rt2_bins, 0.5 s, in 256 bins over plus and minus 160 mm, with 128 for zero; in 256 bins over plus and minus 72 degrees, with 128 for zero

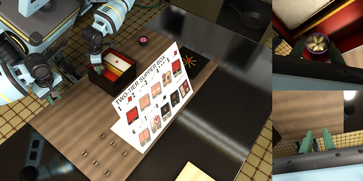R 357 -289 188, 0 1 -100, -17 -99 -1, 26. L 374 -2 108, 0 1 -100, 57 -82 -1, 56. Base. Camera 916 -600 1000, -28 51 -81, 88 48 0

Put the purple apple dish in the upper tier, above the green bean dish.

0 128 128 128 128 128 128 195 128 128 127 128 128 127 89 128 128 128
